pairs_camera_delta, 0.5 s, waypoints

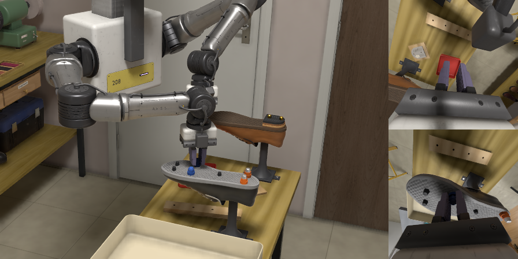R 8 83 1702, -4 91 42, 97 -7 24, 15. L 21 -31 1836, -3 99 16, -100 -3 -2, 18. Base. Camera 1004, 3 -91 -42

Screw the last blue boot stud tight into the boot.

R: position x=+0 y=+0 z=+1 rotation rx=-2.2 ry=+57.9 rz=+26.4 grip=-15 | L: position x=+0 y=+0 z=+0 | base forward=+0 left=+0 turn_left=+0.0
